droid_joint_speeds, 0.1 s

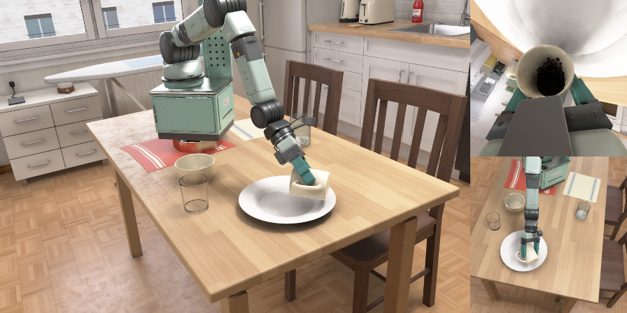R joints -48 62 3 94 -7 -23 137, 413 494 85, 41 60 -68, -87 2 -50, 76. Camera 1432 620 609, -87 -29 -40, -28 96 -7

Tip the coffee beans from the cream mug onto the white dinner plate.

[0.15, 0.12, 0.13, 0.21, 0.10, -0.81, 0.10, 0.33]
